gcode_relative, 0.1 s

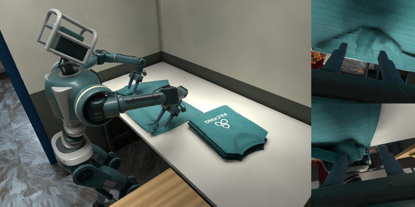R 397 -175 854, -76 -1 -65, 1 -100 0, 60. L 471 292 862, -54 0 -84, 1 -100 -1, 60. Base. Camera -181 -1036 1640, 46 71 -53, 81 -58 -9

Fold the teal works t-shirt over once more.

T1 G91 G1 X4.8 Y0.0 Z7.4 A0.0 B-2.4 C0.0 S59.9
T2 G91 G1 X1.2 Y-0.2 Z7.4 A0.0 B-1.3 C0.0 S60.2
